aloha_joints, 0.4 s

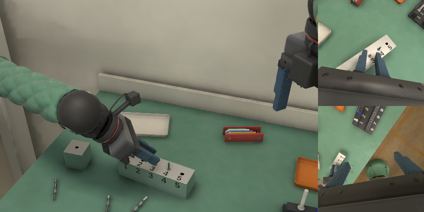R joints 104 22 -71 76 -83 115 -122, 846 -44 333, 0 0 -100, 0 -100 0, 110. L joints 85 64 -79 130 55 -73 60, 728 248 81, 68 -12 -72, -17 -98 0, 20. Torso joints 444. Camera 467 -335 655, 36 74 -56, 90 -43 0
[1.490, 1.108, -1.378, 2.268, 0.960, -1.266, 1.051, 0.19, 1.812, 0.377, -1.248, 1.329, -1.443, 2.015, -2.124, 1.00, 0.444]

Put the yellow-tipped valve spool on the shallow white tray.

[1.470, 1.109, -1.384, 2.270, 0.934, -1.255, 1.057, 0.19, 1.812, 0.377, -1.247, 1.330, -1.443, 2.015, -2.124, 1.00, 0.444]
